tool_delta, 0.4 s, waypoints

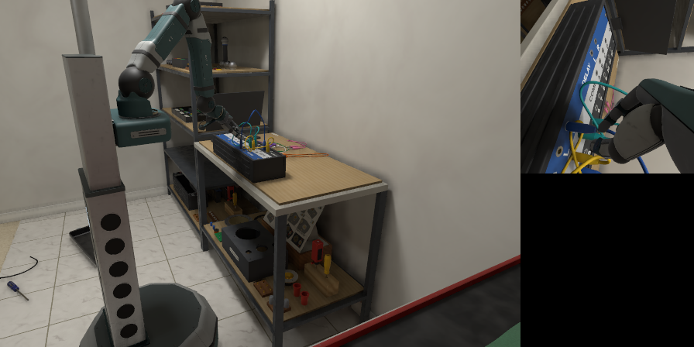R -96 384 1520, 65 76 1, 3 -4 100, 4, tips 15 32 125, 17 59 124, 6 43 74. Base. Camera 1339, 0 35 94, 100 0 0

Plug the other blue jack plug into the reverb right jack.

R491508496498498501496t500509500i498507502m500500499 B500500500
